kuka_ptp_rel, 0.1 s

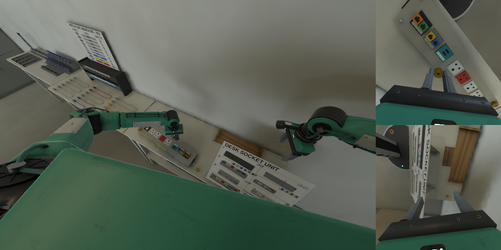R joints 101 69 -117 126 -97 74 -36, 445 -333 342, 0 0 -100, 100 5 0, 79. L joints 50 41 -85 96 57 -72 79, 512 202 103, 0 0 -100, -34 94 0, 23. Torso joints 875. Base. Head 14 55. Camera 125 17 855, 55 14 -82, 24 -97 0

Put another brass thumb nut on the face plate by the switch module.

L: PTP_REL {A1 -0.72, A2 1.67, A3 1.77, A4 -1.57, A5 0.78, A6 0.70, A7 5.57}
L: GRIP(0.3)
